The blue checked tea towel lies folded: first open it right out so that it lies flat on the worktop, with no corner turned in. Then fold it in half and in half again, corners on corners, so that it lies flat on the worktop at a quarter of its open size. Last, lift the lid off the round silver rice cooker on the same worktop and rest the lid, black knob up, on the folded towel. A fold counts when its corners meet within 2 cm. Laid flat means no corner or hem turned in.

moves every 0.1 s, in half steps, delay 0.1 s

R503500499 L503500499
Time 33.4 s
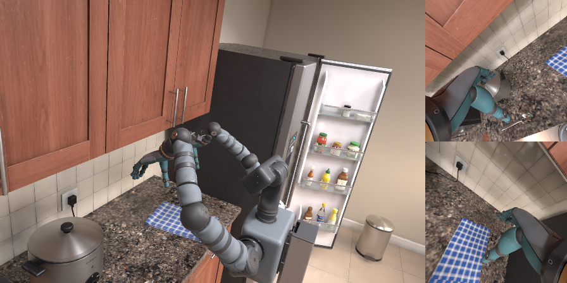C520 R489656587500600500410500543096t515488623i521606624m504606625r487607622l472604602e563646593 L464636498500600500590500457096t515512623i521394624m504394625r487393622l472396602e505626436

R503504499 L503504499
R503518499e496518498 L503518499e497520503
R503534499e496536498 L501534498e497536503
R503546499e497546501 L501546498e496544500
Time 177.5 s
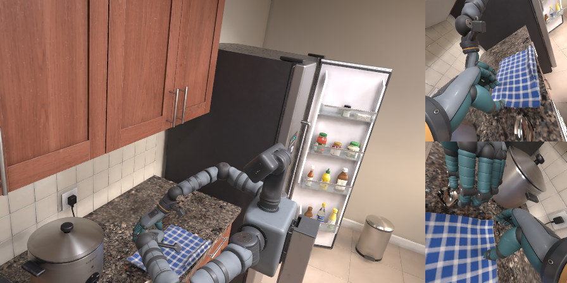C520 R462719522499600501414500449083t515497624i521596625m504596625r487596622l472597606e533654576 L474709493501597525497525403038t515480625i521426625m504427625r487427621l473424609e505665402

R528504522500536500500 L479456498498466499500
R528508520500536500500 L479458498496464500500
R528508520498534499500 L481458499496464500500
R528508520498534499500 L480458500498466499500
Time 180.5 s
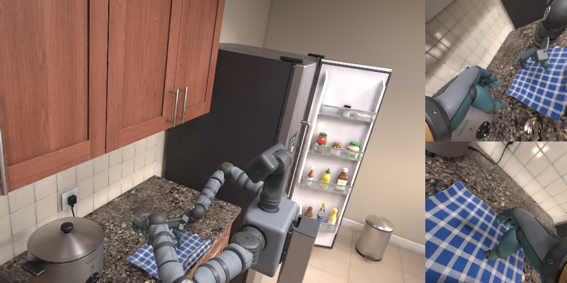C520 R481735538499600501410498543083t515497624i521596625m504596625r487596622l472597606e536659580 L464693492492598519540521411038t515480625i521426625m504427625r487427621l473424609e504662402

R504520502
R503512503
R502510505
R497508518
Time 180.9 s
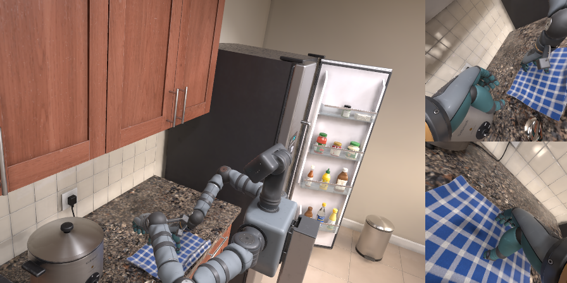C520 R481739538498600501410498543084t515497624i521596625m504595625r487596622l472597606e536662580 L464693492492598519540521411038t515480625i521426625m504427625r487427621l473424609e504662402

R490508535501498498500
R486508550501496498500t500503501m500502501
R484508560500496500500e519492521
R485508561500496500500t499504501m500503501e521492522
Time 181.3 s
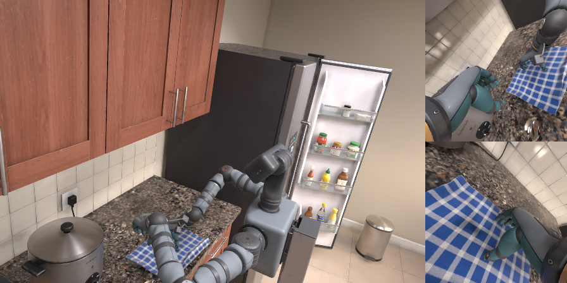C520 R479739544499600501409499541085t516495624i521596625m504594625r487596622l472597606e538661583 L464693492492598519540521411038t515480625i521426625m504427625r487427621l473424609e504662402

R484508558500496500500t498505501
R484508558500496500500m499504501
R485508557503496499500
R493508538t498505500
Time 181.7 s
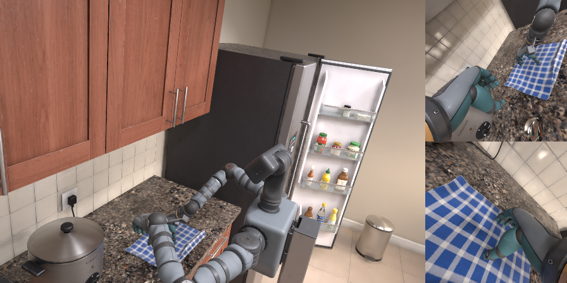C520 R474739557498600500407498537084t516497625i521596625m504595625r487596622l472597606e543660588 L464693492492598519540521411038t515480625i521426625m504427625r487427621l473424609e504662402

R501508518500500500500t497504500
Rt497504500m499503500
hold
R507504505t499505500i500497500m500499500r500498500l500499501
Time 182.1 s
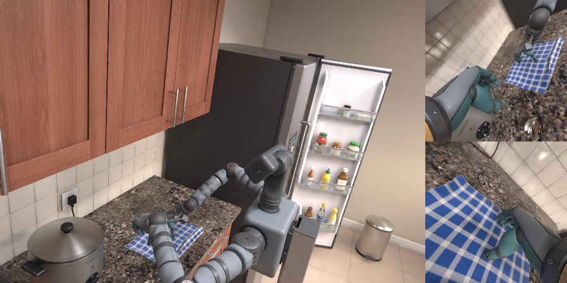C520 R473739560498600501407498536083t515498624i521596625m504597626r487596622l472597606e544660588 L464693492492598519540521411038t515480625i521426625m504427625r487427621l473424609e504662402

R508482506t500509500i500491500m500492500r500492500l500494503
R516456509t500513500i500488500m500488500r500488500l500489503
R534442512500502500500t500512500i500488500m500488500r500488500l500489502e529458519
R555446519t500511500i500488500m500488500r500488500l500490501
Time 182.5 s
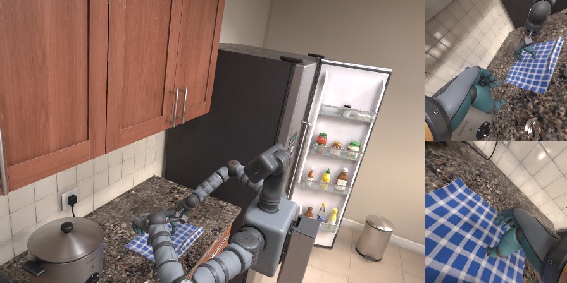C520 R476732562499600501407498537060t515511624i521584625m504586626r487585622l473586609e548654591 L464693493492598519540521411038t515480625i521426625m504427625r487427621l473424609e504662402

R571456527500504500500t500510500i500488500m500488500r500488500l500488500
R586464534499504497500t500509500i500490500m500488500r500489500l500489500
R594476535499504497500t500507500i500495500m500494500r500495500l500497500
R596488534499504497500t500502500i500497500m500495500r500497500l500497500
